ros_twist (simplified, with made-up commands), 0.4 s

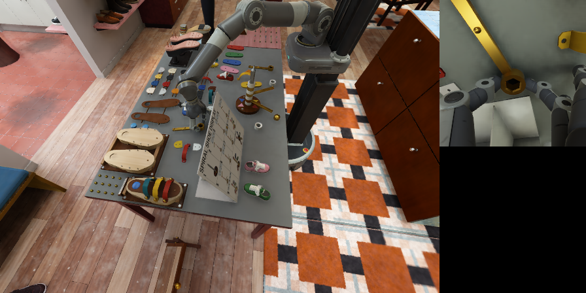R 660 389 28, -14 5 -99, -37 -93 0, 35, tips 0 -30 175, 30 104 172, 0 29 178, -30 98 175. Base. Camera 481 1066 858, 6 -54 -84, -100 -8 -1

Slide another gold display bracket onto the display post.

twist: {linear: {x: -0.050, y: -0.075, z: 0.196}, angular: {x: 0.01, y: 0.00, z: -0.27}}
gripper: {position: 0.020}
thumb: {thumb_x: 0.000, thumb_y: 0.000, thumb_z: 0.000}
index: {index_x: 0.000, index_y: -0.013, index_z: 0.006}
middle: {middle_x: 0.000, middle_y: 0.000, middle_z: 0.000}
ring: {ring_x: 0.000, ring_y: -0.009, ring_z: 0.002}
cmd_vel: {linear: {x: 0.000, y: 0.000}, angular: {z: 0.000}}
